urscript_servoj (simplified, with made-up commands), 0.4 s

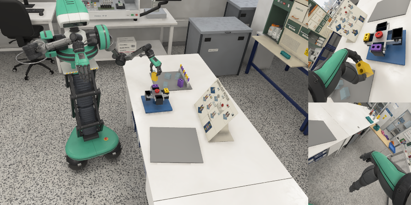R joints 106 23 -77 80 -110 91 -125, 556 -44 454, 0 0 -100, 100 0 0, 96, tips 15 -12 123, 21 106 124, 4 106 125, -13 107 122, -28 104 102. L joints -14 26 54 122 36 -93 -2, 289 556 186, -1 0 -100, -88 -47 0, 42, tips 15 -17 124, 23 -74 125, 6 -74 125, -10 -43 56, -22 -42 51. Torso joints 415. Base. Camera 1860 -256 1245, -70 37 -61, 43 90 5
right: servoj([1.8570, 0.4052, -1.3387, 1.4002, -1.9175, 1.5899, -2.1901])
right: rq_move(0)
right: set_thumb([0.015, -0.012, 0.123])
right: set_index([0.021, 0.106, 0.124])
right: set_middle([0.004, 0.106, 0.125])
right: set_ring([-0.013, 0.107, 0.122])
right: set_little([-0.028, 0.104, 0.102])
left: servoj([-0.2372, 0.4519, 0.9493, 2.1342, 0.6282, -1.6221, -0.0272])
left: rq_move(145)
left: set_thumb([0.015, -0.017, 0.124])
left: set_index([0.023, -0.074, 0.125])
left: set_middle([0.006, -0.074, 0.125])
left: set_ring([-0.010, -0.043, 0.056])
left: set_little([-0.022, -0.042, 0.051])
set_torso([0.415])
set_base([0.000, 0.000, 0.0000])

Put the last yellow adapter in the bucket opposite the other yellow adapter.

right: servoj([1.8565, 0.4055, -1.3386, 1.3998, -1.9176, 1.5891, -2.1904])
left: servoj([-0.1803, 0.5097, 0.8055, 2.2037, 0.7748, -1.6874, -0.0952])
left: rq_move(184)
left: set_thumb([0.016, -0.035, 0.121])
left: set_index([0.023, -0.065, 0.123])
left: set_middle([0.006, -0.065, 0.122])
left: set_little([-0.021, -0.041, 0.052])
